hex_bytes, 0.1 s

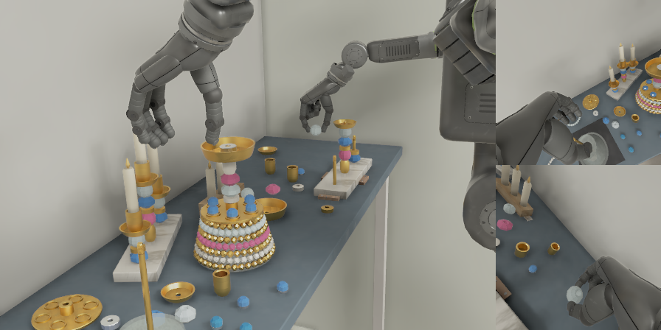R 164 416 1535, 0 100 1, -99 0 15, 14, tips 15 26 124, 15 66 125, 7 44 63, -10 42 57, -22 41 51. L -82 181 679, 8 98 18, 91 0 -41, 47, tips 15 -16 124, 21 -78 126, 4 -78 125, -12 -78 122, -27 -80 109. Base. Camera 518, -2 32 95, 100 5 0

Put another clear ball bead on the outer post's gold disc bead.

84570677B81580087EFFE80080080080080080080080080080080080080080080080080080080080080080E800800800800800800800800800800800800800800800800800800
